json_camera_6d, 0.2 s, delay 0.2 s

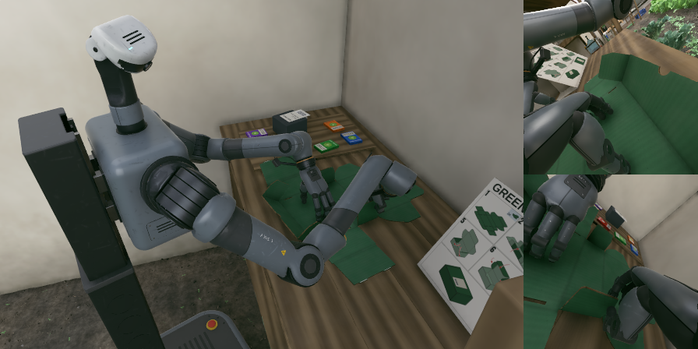R 359 102 1129, 15 78 61, -9 -61 79, 0, tips 17 35 108, 24 50 109, 6 44 74, -13 40 66. L 168 111 1179, 8 82 56, -47 -47 75, 83, tips 17 3 123, 28 -96 125, 6 -97 125, -17 -97 121. Base. Camera 1613, -6 -82 -57
{"right": {"position": [0.359, 0.102, 1.129], "rotation": [-0.985, 0.173, 0.025, -0.086, -0.608, 0.789], "gripper": 0.000, "thumb": [0.017, 0.035, 0.108], "index": [0.024, 0.050, 0.109], "middle": [0.006, 0.044, 0.074], "ring": [-0.013, 0.040, 0.066]}, "left": {"position": [0.168, 0.111, 1.179], "rotation": [-0.879, 0.323, -0.351, -0.470, -0.466, 0.749], "gripper": 0.083, "thumb": [0.017, 0.003, 0.123], "index": [0.028, -0.096, 0.125], "middle": [0.006, -0.097, 0.125], "ring": [-0.017, -0.097, 0.121]}, "base": [0.000, 0.000, 0.000]}

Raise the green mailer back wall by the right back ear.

{"right": {"position": [0.357, 0.099, 1.124], "rotation": [-0.982, 0.188, 0.037, -0.088, -0.615, 0.784], "gripper": 0.000, "thumb": [0.018, 0.045, 0.104], "index": [0.023, 0.041, 0.103], "middle": [0.006, 0.044, 0.069], "ring": [-0.013, 0.040, 0.061]}, "left": {"position": [0.169, 0.117, 1.184], "rotation": [-0.881, 0.316, -0.353, -0.468, -0.472, 0.747], "gripper": 0.068, "thumb": [0.016, -0.003, 0.124], "index": [0.029, -0.096, 0.125], "middle": [0.006, -0.098, 0.125], "ring": [-0.017, -0.097, 0.121]}, "base": [0.000, 0.000, 0.000]}
